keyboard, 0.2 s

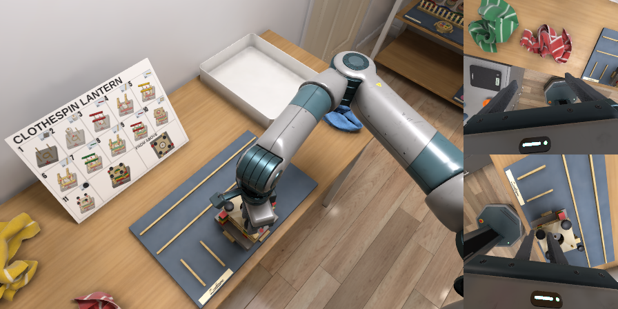R 66 772 312, 0 100 0, -27 0 96, 34. L -271 594 -49, 0 100 0, 37 0 93, 128. Base. Camera 898, 2 83 56, 100 -3 0

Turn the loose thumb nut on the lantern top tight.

R> q25
